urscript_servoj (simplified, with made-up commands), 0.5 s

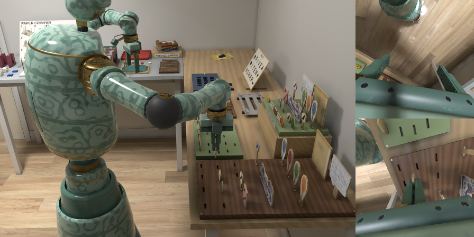R joints 95 78 -97 114 -125 97 -58, 411 -401 97, 0 -1 -100, 91 -42 0, 3. L joints 113 61 -90 141 -113 113 -137, 319 222 220, 0 0 -100, 0 100 0, 110. Torso joints 307. Base. Camera -122 -1271 748, 36 81 -47, 91 -42 -2
right: servoj([1.6543, 1.3652, -1.6996, 1.9844, -2.1814, 1.6888, -1.0179])
right: rq_move(248)
left: servoj([1.9708, 1.0643, -1.5745, 2.4637, -1.9697, 1.9704, -2.3830])
left: rq_move(0)
set_torso([0.307])
set_base([0.000, 0.000, 0.0000])

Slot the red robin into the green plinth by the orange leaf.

right: servoj([1.5783, 1.0344, -1.6672, 1.9227, -2.2266, 1.6739, -0.7365])
right: rq_move(255)
left: servoj([1.9712, 1.0653, -1.5739, 2.4639, -1.9687, 1.9700, -2.3837])
set_base([0.000, 0.000, -0.0001])
